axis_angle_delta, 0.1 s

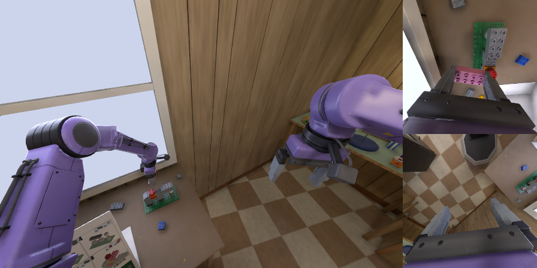R 373 -201 489, 0 0 -100, 0 100 0, 94. L 534 337 145, -3 10 -99, -92 -40 -1, 62. Base. Camera 135 11 794, 78 10 -61, 13 -99 0

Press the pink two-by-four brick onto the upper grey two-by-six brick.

right position: 0.0 0.0 0.0; rotation: 0.76 -0.58 0.28 0.1
left position: -3.3 -3.9 -0.3; rotation: -0.01 0.05 1.00 9.5; gripper: 5.2
base: 0.0 0.0 0.0
